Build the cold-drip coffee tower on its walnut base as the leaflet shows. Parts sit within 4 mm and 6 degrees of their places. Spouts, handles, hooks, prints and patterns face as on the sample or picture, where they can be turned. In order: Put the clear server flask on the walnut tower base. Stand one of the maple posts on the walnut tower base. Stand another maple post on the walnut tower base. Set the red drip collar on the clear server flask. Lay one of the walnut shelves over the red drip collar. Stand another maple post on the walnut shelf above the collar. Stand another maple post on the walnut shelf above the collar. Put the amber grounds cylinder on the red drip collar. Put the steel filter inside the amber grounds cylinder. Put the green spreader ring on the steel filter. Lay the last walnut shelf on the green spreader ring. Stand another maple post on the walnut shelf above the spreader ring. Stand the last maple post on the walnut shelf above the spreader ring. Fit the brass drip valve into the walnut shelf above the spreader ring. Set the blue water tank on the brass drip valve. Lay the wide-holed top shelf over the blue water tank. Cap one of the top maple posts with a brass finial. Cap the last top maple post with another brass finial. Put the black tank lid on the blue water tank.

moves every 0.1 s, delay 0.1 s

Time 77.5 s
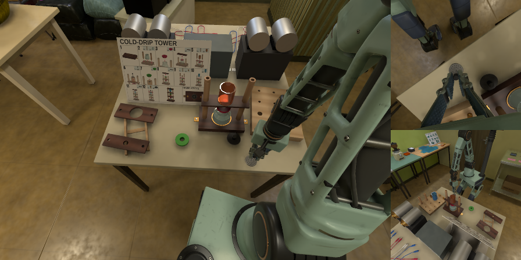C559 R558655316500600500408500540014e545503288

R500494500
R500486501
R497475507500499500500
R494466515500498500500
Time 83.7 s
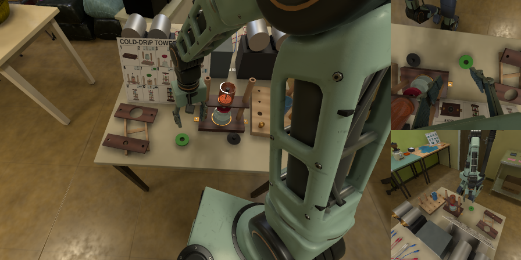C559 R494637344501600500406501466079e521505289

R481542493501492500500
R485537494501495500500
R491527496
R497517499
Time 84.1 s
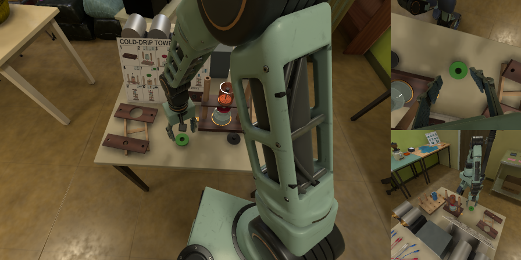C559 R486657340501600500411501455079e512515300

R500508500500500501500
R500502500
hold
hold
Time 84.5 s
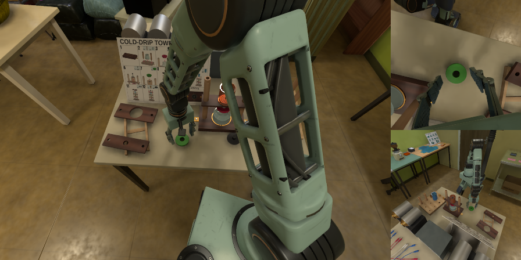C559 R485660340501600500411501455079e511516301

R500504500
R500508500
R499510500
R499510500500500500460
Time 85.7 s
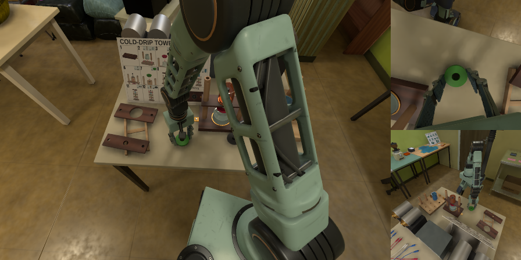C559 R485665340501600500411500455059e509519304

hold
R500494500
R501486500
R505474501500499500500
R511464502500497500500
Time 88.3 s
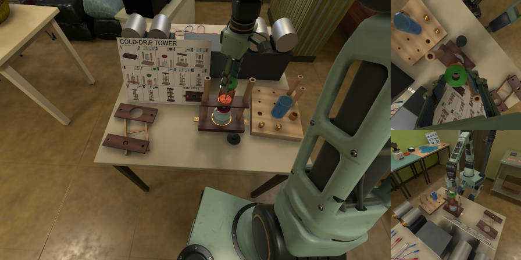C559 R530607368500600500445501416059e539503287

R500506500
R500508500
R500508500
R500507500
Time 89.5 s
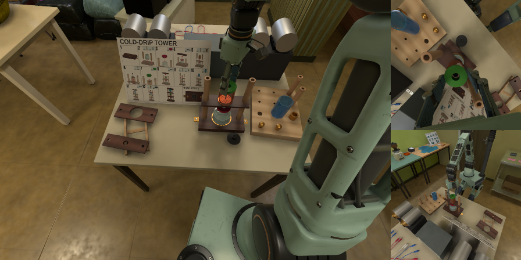C559 R530612367500600500445500416072e539503289

hold
hold
R500496500
R500491500
R496484500
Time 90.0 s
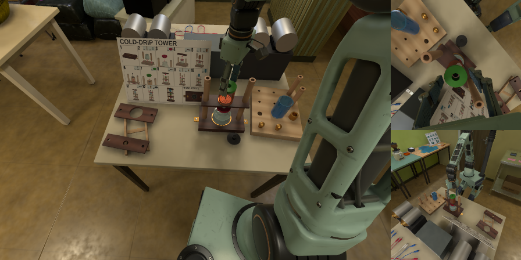C559 R530611367500600500445501416073e539503288

R488476499500499500500
R475473498500498500500
R462476496500497500500
R454481495500496500500
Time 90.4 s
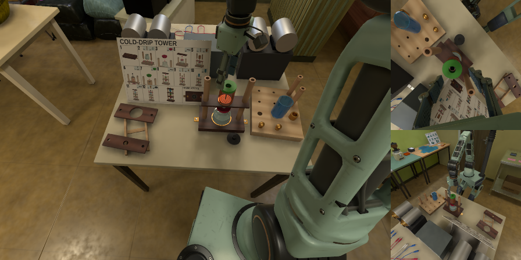C559 R522601367500600501447501415073e537502285

R450486494500495500500
R449494492499495500500
R452504489499496500500
R454515485500495500500e484503502
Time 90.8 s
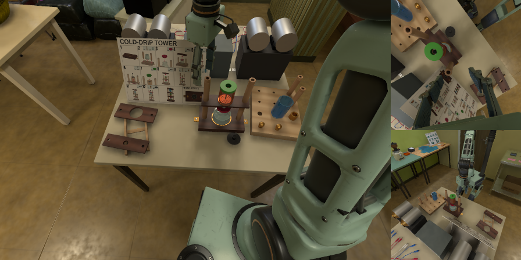C559 R501596364501600500453500412073e531502285

R457523483500495500500e484503502
R460530482500495501500
R464531483500495501500
R464532482500495500500
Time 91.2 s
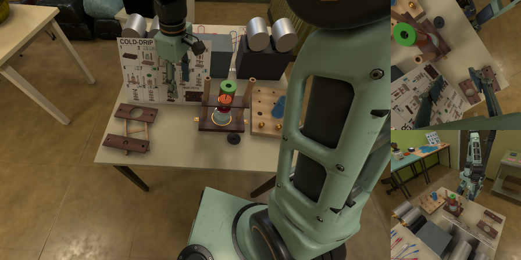C559 R483607356501600500459501409073e524504288

R463533482500496500500
R464534482500496501500
R465533483500495501500
R465533482500495501500
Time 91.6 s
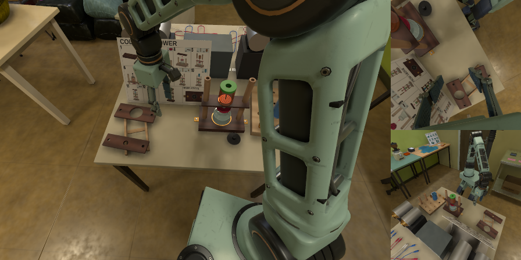C559 R467621349501600500465500406073e516509292

R463535482500495500500
R465535483500495500500
R465535483500495501500
R466534484501496501500
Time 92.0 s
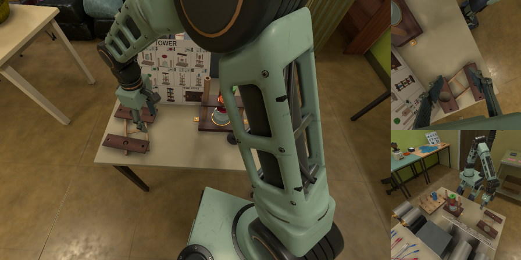C559 R453635342502600500472500404073e508514296

R467536484501496501500
R470537485500496501500
R475535487500497501500
R482529491
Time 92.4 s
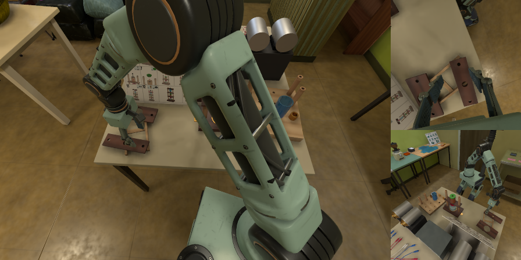C559 R438652334501600500479500402073e493526300

R491521495500499500500
R497512499
hold
hold
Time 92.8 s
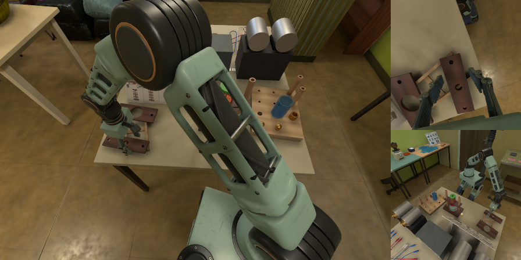C559 R434660332501600500480500402073e490530301

hold
R501502501
R501505502
R501509502
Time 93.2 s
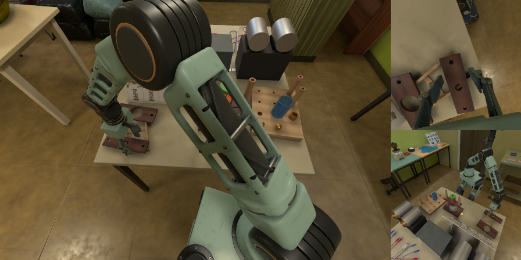C559 R434661333501600500480500402073e490531302

R500511501
R500510500
R500507500501500501460
R500504500501500501460
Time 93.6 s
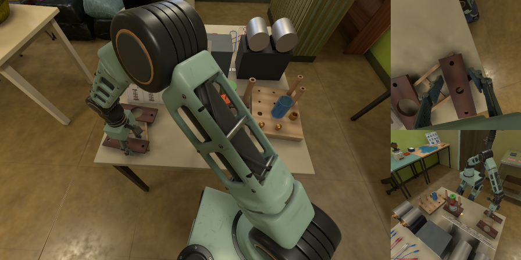C559 R434665333501600500480500402073e489533303

R500502500500500500460
R500501500500500500460
R501500500500500500490
R501501500500500500490
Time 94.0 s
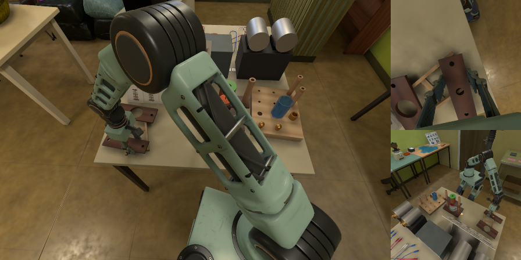C559 R434665333500600501480501402058e488533303

R500501500500500500490
hold
hold
R500495500
R501490500
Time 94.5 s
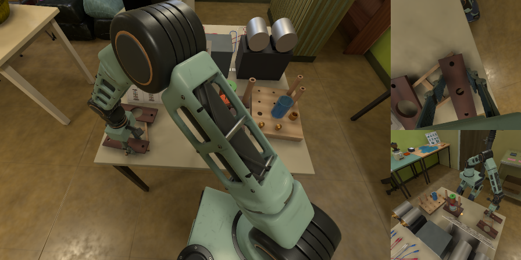C559 R435665333500600501480501402057e489533303

R505487501
R511485502
R520479503499499500500
R529473505
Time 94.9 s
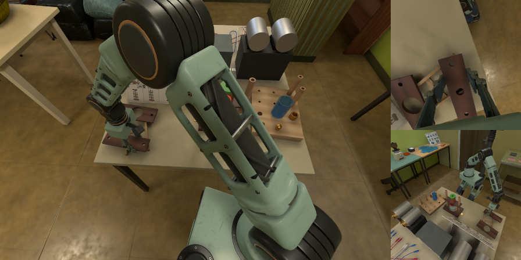C559 R438659333500600501480501402057e494527301

R536469506500499500500
R539468506
R540467506500498499500
R540467507499498499500
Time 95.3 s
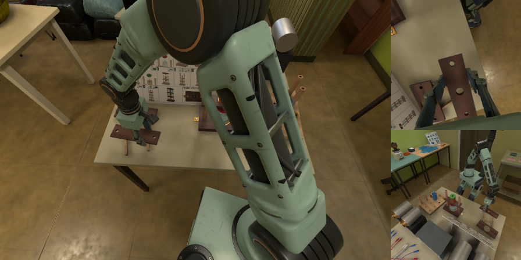C559 R454646336500600501482501402057e508515297

R540467507499498499500
R540468508
R539469507500499500500
R540468508500498500500
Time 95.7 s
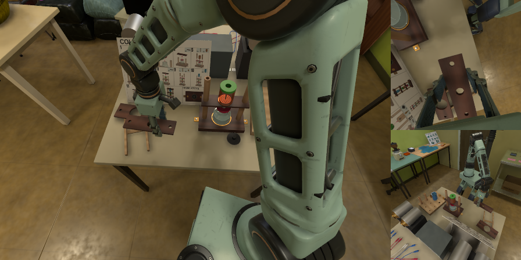C559 R471632339500600501484501401057e522506289

R541467508500498499500
R541468509500498499500
R539470509
R540470510499499499500
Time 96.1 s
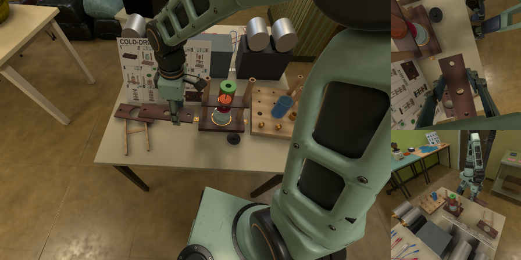C559 R489618343500600501488501401057e531500279

R541470511500498499500
R540470512
R542470513500498500500
R542472515
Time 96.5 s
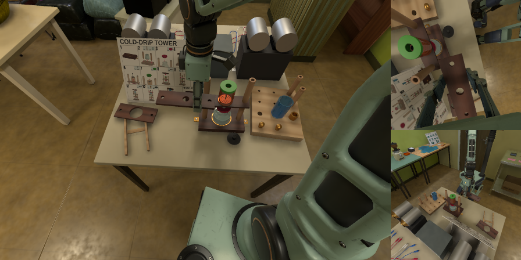C559 R507604348500600502490502401057e537497272

R542475518500499499500
R542477520500498499500
R542484524
R541492528500499500500
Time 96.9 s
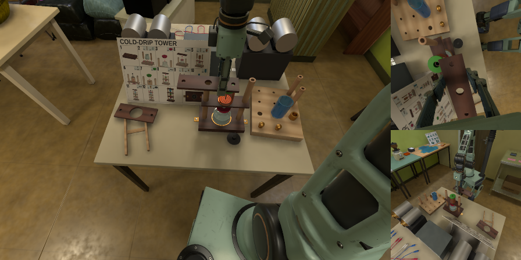C559 R525594356500600501493501400057e540498274

R537504527501499499500
R531513523501499499500
R519515514e501505515
R508513507
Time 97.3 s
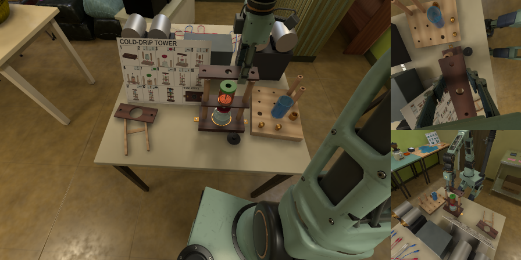C559 R540596366500600501494501400057e543500282

R501507501
hold
hold
R499500500
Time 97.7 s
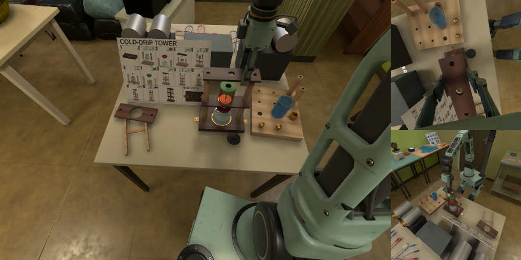C559 R541599367501600501494502400057e542501283

hold
hold
R500502500
R500505501
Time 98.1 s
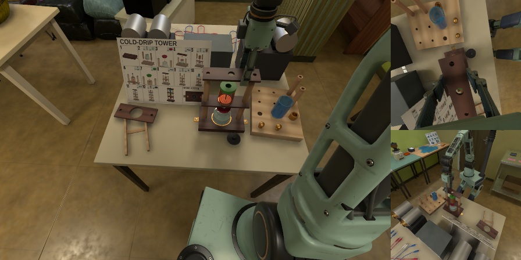C559 R541599367501600502494502400057e542501283

R500507501
R500508500
R500507499
R500505500
